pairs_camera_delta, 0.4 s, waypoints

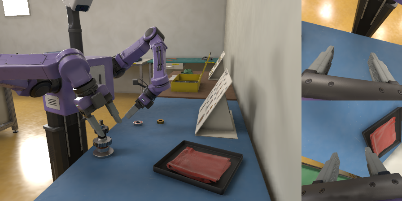R -129 78 730, 41 83 36, 69 -55 47, 58. L -96 57 1138, -68 66 32, 19 -26 95, 77. Base. Camera 466, -2 -96 -27

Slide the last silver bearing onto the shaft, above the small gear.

R: position x=+0 y=+0 z=+0 | L: position x=+25 y=+29 z=+123 rotation rx=+0.4 ry=-0.1 rz=+0.3 | base forward=+0 left=+0 turn_left=+0.0
